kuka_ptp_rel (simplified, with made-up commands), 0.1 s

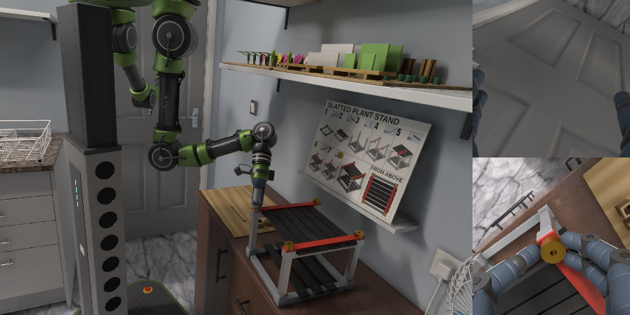R joints 48 -10 123 -38 -111 -101, 243 -479 1009, 7 5 -100, 78 62 8, 21, tips 0 -20 145, 12 19 146, -12 19 146. L joints 41 37 76 -30 -114 -46, 531 686 1111, 33 34 -88, -94 6 -33, 126, tips 0 75 145, 12 -74 147, -12 -74 147. Torso joints 771. Base. Camera -440 -1066 1471, 66 68 -32, 73 -67 8

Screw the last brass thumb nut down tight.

R: PTP_REL {A1 0.45, A2 -1.47, A3 1.31, A4 3.05, A5 6.55, A6 -9.40}
R: GRIP(27.8)
